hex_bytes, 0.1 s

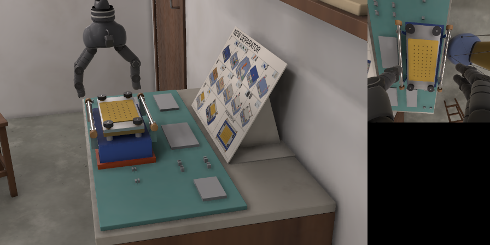R -212 461 1289, -1 100 1, -97 -1 -24, 127, tips 0 -75 176, 15 74 178, -15 74 178. Base. Camera 650, -1 41 91, 100 2 0

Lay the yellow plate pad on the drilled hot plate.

7FE85D7CC80B8057FE22F800800800800800800800800800800800800
